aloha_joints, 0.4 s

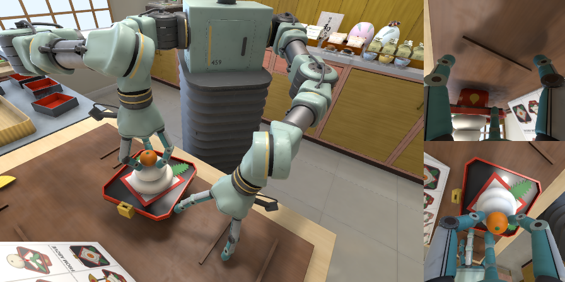R joints 91 56 -82 113 -128 122 62, 448 -288 164, 0 0 -100, -69 72 0, 44, tips 0 -28 146, 20 24 145, -31 5 145. L joints 83 -9 -92 43 -101 86 35, 567 -154 56, -11 -36 -93, 97 18 -18, 142, tips 0 82 147, 71 -41 147, -73 -41 146. Torso joints 329. Base. Camera 825 -236 515, -75 20 -63, 22 97 5
[1.445, -0.155, -1.598, 0.743, -1.760, 1.499, 0.614, 1.00, 0.000, 0.082, 0.147, 0.071, -0.041, 0.147, -0.073, -0.041, 0.146, 1.587, 0.972, -1.424, 1.977, -2.238, 2.123, 1.088, 0.31, 0.000, -0.028, 0.146, 0.020, 0.024, 0.145, -0.031, 0.005, 0.145, 0.329, 0.000, 0.000, 0.000]

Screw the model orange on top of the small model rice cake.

[1.448, -0.151, -1.600, 0.744, -1.758, 1.504, 0.600, 1.00, 0.000, 0.082, 0.147, 0.071, -0.041, 0.147, -0.077, -0.048, 0.142, 1.565, 0.967, -1.389, 1.972, -2.261, 2.154, 1.291, 0.63, 0.000, -0.052, 0.147, 0.046, 0.027, 0.146, -0.046, 0.024, 0.147, 0.329, 0.000, 0.000, 0.000]
